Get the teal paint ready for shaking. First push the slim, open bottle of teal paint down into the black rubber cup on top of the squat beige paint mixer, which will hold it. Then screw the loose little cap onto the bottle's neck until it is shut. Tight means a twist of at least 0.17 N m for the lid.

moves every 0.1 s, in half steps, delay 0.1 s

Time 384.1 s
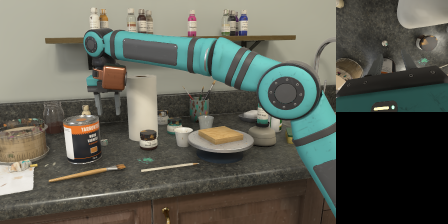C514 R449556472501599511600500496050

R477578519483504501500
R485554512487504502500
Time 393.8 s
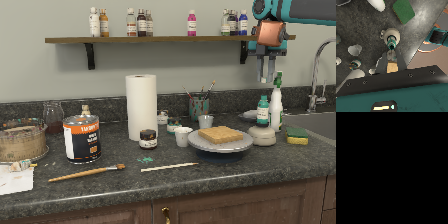C514 R581530475500600500572500430023

R503548499500476500500
R501538498500486500500
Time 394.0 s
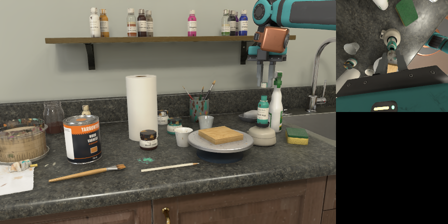C514 R581535475500600500578500438023

R501528498
R501522498
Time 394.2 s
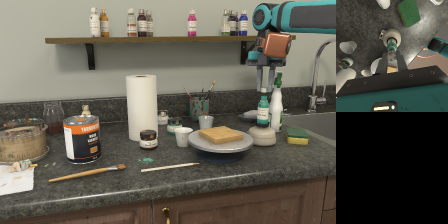C514 R581538475500600500581500442023

R501518498
R501514498
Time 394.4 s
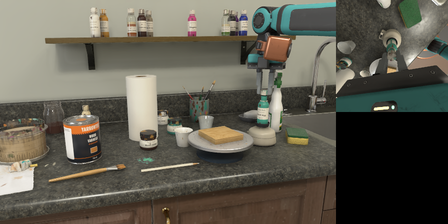C514 R581540475500600500582500442023

hold
hold
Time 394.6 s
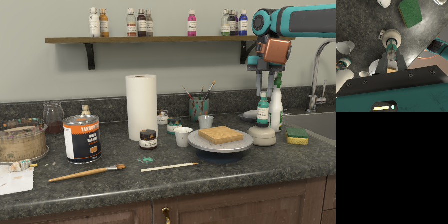C514 R581542475500600500582500442023

R501500498
hold
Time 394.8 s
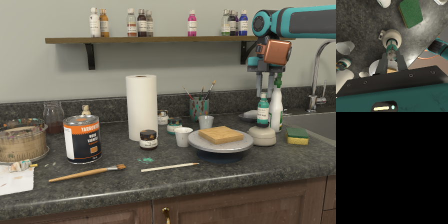C514 R581542475500600500582500442023

hold
R499502497
R499504497
R499506497
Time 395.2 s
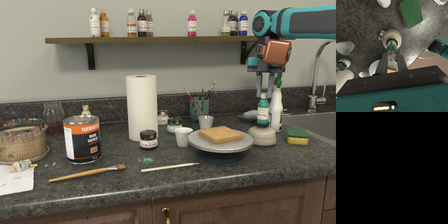C514 R581543475500600500582500442023

R501506498500502500500
R501504498500516500500
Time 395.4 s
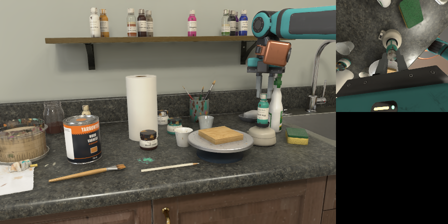C514 R581543475500600500582500442023

R501502498500534500500
R501502498500568500500
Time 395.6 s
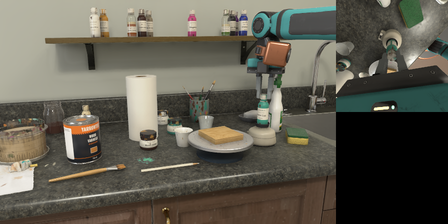C514 R581544475500600500581500441023

R501500498502600501500
R501500498502626501500
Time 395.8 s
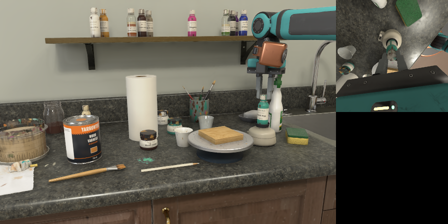C514 R581544475500600499573499431023

R501500498500640500500
R503500499500646500500
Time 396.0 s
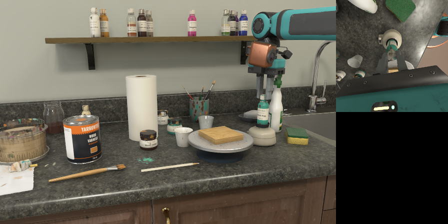C514 R581544475500600500548500412023

R503500499500648500500
R503500499501648498500
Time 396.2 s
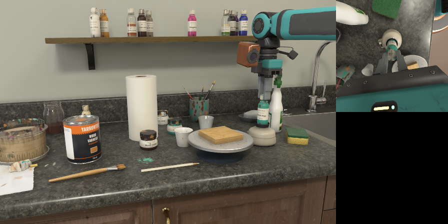C514 R581544475500600499511499401023

R501500498501648498500
R501502498501648498500
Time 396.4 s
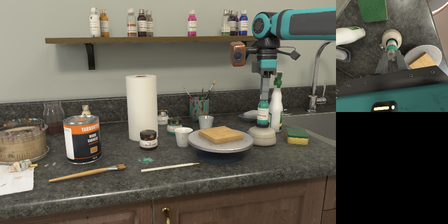C514 R581544475500600499471499404023

R501500498501648498500
R501500498500648500500
